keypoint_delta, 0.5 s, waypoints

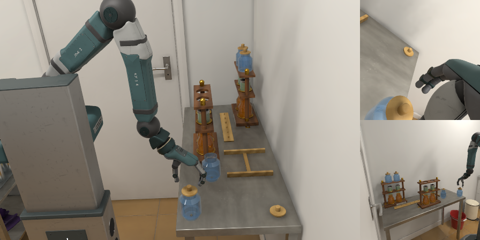R -29 682 942, 0 100 0, 96 0 -27, 67, tips 15 6 124, 24 88 126, 7 88 125. Base. Camera 847, -4 43 90, 100 9 0

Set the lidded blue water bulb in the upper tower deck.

R500538500495500503504500500t500500499i500500500m500500500
